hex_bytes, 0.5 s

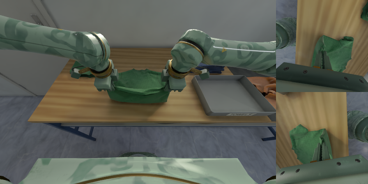R 133 340 261, -1 99 17, 0 17 -99, 4. L -119 339 262, 1 99 17, 0 -17 99, 4. Base. Head 0 55. Camera 471, 0 82 57, 100 0 0

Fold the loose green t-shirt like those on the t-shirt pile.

803A219FF756802802FBE8065D4A0A8998027FEF9A800800800800800
